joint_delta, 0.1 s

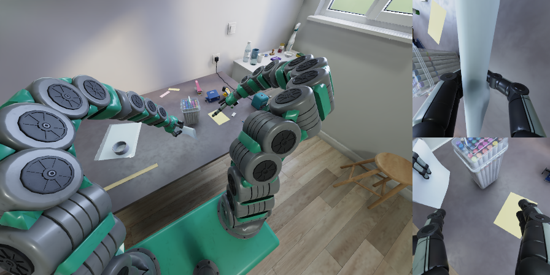R joints 17 9 31 22 -14 19 10, 582 -441 165, 43 48 -76, 62 -77 -14, 126, tips 0 -75 146, 12 74 147, -12 74 147. L joints -38 11 15 26 -3 6 -36, 579 -178 110, 20 -48 -85, -53 68 -51, 0, tips 0 10 143, 12 -3 144, -12 -3 144. Camera 16 -37 735, 54 -31 -78, -49 -87 0

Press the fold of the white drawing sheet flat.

R494510491487526533340500t500500500i500500500m500500500 L457495569507424493364500t500497499i500502499m500502499
